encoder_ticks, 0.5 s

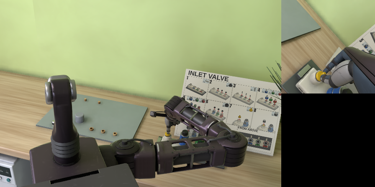R joints 81 108 -81 125 64 -64 53, 353 -451 94, 0 0 -100, 88 -47 0, 0, tips 13 30 104, 13 46 106, 5 37 58, -8 34 51, -18 33 46. Torso joints 661. Base. Camera -566 66 877, 79 -33 -51, -36 -93 5
2965,3273,1128,3471,2772,1321,2647,0,13,30,104,13,46,106,5,37,58,-8,34,51,-18,33,46,661,0,0,2048

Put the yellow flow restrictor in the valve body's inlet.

2959,3271,1116,3463,2762,1337,2650,0,14,34,103,15,41,104,5,37,58,-8,34,51,-18,33,47,661,0,0,2048
